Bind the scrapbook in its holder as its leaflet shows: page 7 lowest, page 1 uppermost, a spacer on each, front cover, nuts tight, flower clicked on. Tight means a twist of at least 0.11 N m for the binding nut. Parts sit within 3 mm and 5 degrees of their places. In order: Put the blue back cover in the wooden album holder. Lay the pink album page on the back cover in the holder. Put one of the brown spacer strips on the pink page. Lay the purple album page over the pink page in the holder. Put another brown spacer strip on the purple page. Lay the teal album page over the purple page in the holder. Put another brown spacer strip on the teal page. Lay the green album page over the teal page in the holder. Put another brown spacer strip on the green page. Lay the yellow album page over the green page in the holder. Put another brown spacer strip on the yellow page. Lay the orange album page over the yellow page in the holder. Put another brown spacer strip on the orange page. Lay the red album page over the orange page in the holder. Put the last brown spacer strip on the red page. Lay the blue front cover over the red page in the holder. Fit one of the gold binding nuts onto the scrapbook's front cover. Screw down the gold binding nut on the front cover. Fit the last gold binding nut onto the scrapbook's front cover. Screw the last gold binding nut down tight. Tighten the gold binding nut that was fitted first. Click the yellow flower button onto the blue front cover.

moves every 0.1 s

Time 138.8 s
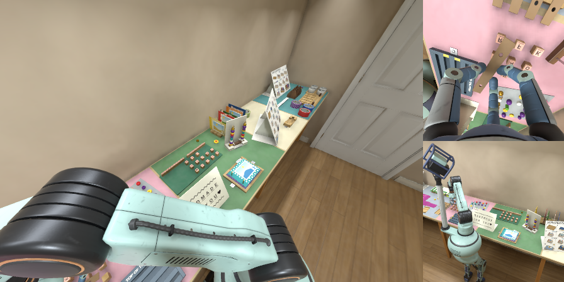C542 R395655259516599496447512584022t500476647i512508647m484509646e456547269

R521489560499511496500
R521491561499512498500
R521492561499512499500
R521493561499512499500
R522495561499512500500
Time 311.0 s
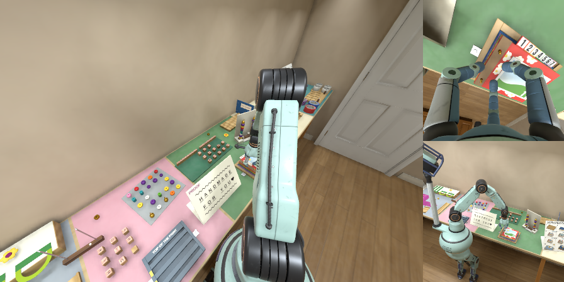C542 R556663389500600500568500573037t500473647i523513647m477513647e540533338

R486468521503500501500
R479466532505500503500
R474466538506499504500
R472466540506499504500
R470466539506500505500
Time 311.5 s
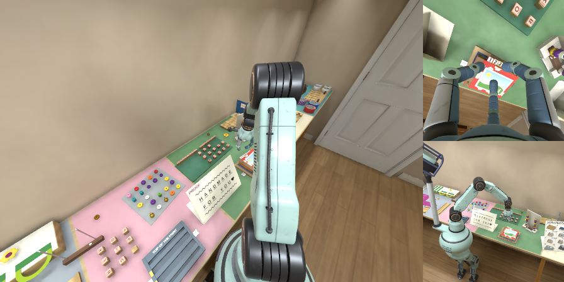C542 R543645407495599509568497573037t500473647i523513647m477513647e535529334

R468466539506500506500
R467467539506500506500
R466468539505500507500
R466469538505500508500
R466468539506500508500
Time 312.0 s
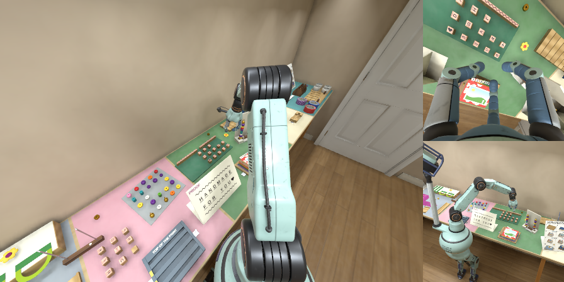C542 R525627428483597518568498573037t500473647i523513647m477513647e531532337

R467469537505500508500
R469470536505499508500
R476475529505499506500
R483482520504499504500
R490489510
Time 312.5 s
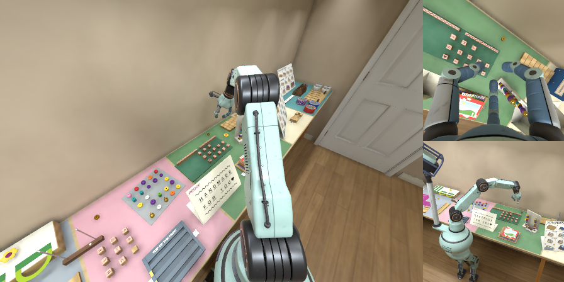C542 R511614444473593525567500574037t500473647i523513647m477513647e528538343

R497496504
R500499501500500501500
hold
hold
B500499500
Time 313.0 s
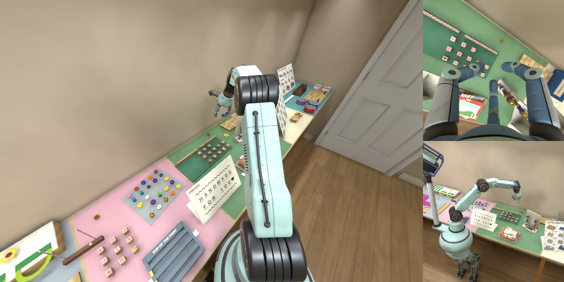C542 R511613444472593525567500574037t500473647i523513647m477513647e528539343

B500497500
B500494500
B500491500
B500488500
B500486500
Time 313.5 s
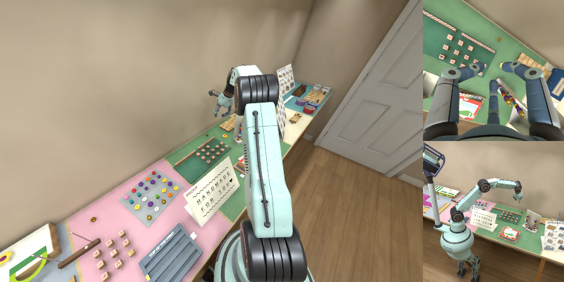C542 R511613444472593525568500574037t500473647i523513647m477513647e528539343

B500483500
B500481500
B500478500
B500476500
B500473499
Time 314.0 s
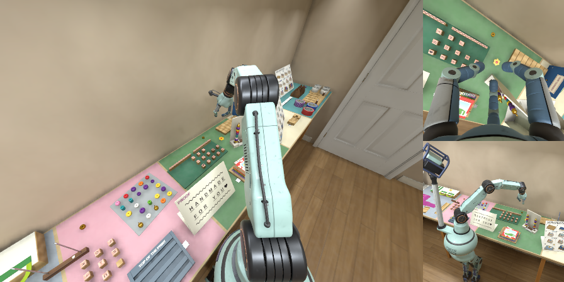C542 R511613444472593525568500574037t500473647i523513647m477513647e528539343

B500471499
B500469500
B500468500
B500466500
B500464500
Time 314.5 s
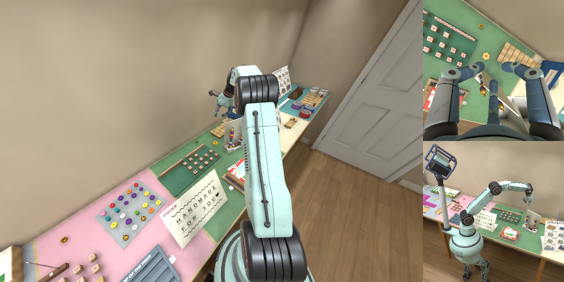C542 R511613444472593525567500574037t500473647i523513647m477513647e527539342

B500463500
B499462500
B499462500
B500461499
B500460499
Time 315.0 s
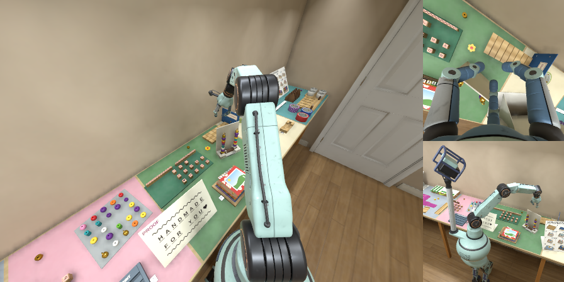C542 R511613444472593525567500574037t500473647i523513647m477513647e527539342

B500460500
B500460500
R500500499 B500460500
B500460500
B500462500
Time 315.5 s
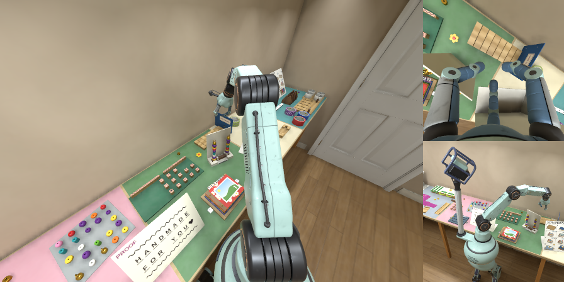C542 R511614444472593525567500574037t500473647i523513647m477513647e526539342

B500462499
B500463499
B500464500
B500466500
B500468500
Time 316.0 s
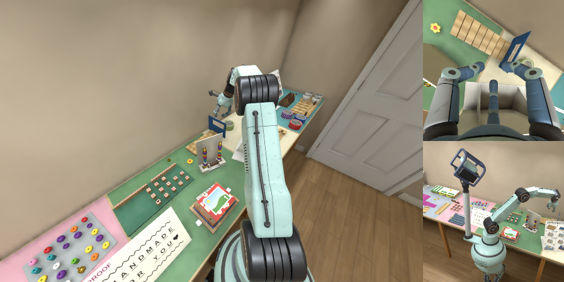C542 R511614444472593525567500574037t500473647i523513647m477513647e528539343

B500469500
B500471500
B500473500
B500475500
B500478499
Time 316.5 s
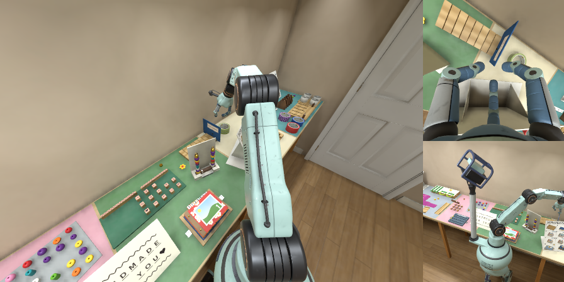C542 R511614444472593525567500574037t500473647i523513647m477513647e527539342

B500480499
B500483500
B500486500
B499488500
B499491500
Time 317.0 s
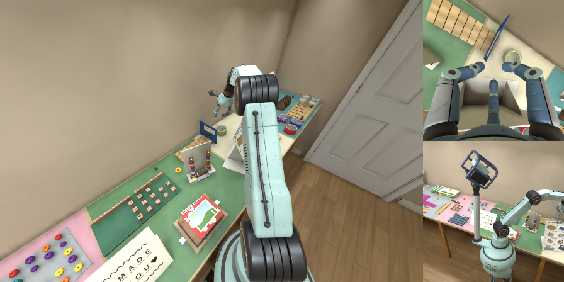C542 R511614444472593525567500574037t500473647i523513647m477513647e528539343

B500494500
B501497500
hold
hold
hold
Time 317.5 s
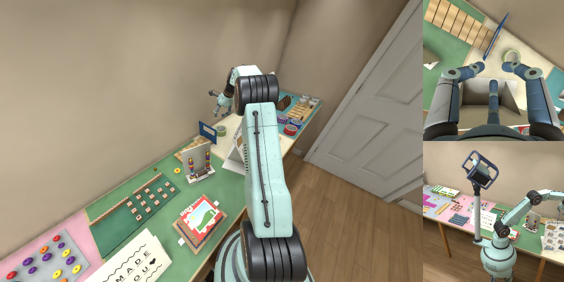C542 R511614444472593525567500574037t500473647i523513647m477513647e528539343

hold
hold
hold
R500503500t500506500i495497500m505497500
R500508500501499499500
R498516498501498499500t500507500i495497500m505497500
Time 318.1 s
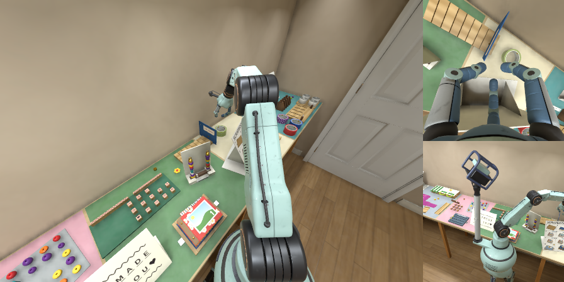C542 R511615444473593525567500574029t500478647i519511647m481511647e528539343

R497523496501498500500t500502499i499499499m502499499
R497533495t500504498i496498498m504497498
R498541496500500500500t500502500i497499500m502498500
R498544499499501500500t500502499i498499499m502498499
R499543500499502500500t500501500
